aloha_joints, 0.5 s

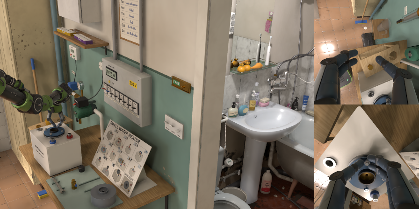R joints -28 44 43 39 -96 76, 592 126 235, 1 0 -100, 67 -74 1, 7, tips 0 -14 146, 12 10 147, -12 10 146. L joints 33 6 111 37 -75 121, 550 440 321, 31 14 -94, 87 -44 22, 42, tips 0 30 146, 12 -28 146, -12 -29 147. Torso joints 841. Base. Camera -408 -1610 1207, 68 62 -40, 67 -74 1
[0.574, 0.106, 1.939, 0.642, -1.315, 2.105, 0.33, 0.000, 0.030, 0.146, 0.012, -0.028, 0.146, -0.012, -0.029, 0.147, -0.486, 0.766, 0.744, 0.674, -1.675, 1.332, 0.06, 0.000, -0.014, 0.146, 0.012, 0.010, 0.147, -0.012, 0.010, 0.146, 0.841, 0.000, 0.000, 0.000]

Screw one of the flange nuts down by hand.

[0.573, 0.105, 1.940, 0.642, -1.315, 2.106, 0.33, 0.000, 0.030, 0.145, 0.012, -0.029, 0.146, -0.012, -0.029, 0.147, -0.487, 0.602, 1.033, 0.666, -1.411, 1.860, 0.00, 0.000, 0.003, 0.137, 0.012, -0.005, 0.141, -0.012, -0.003, 0.141, 0.841, 0.000, 0.000, 0.000]
